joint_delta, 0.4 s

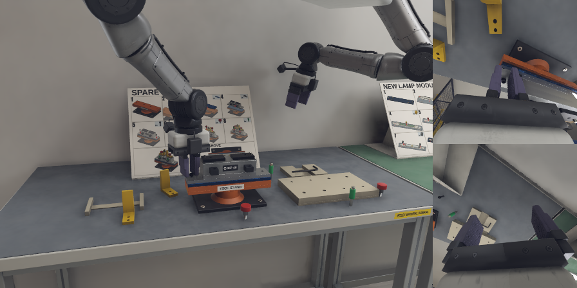R joints -40 0 0 140 -1 -87 0, 189 -233 209, 23 0 -97, 0 -100 0, 94. L joints 53 51 -121 109 36 -50 -122, 267 278 90, 0 1 -100, -47 -88 0, 16. Torso joints 652. Base. Camera -242 880 392, 55 -78 -28, -82 -58 0

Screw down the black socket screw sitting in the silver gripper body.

L394543644497507468960500
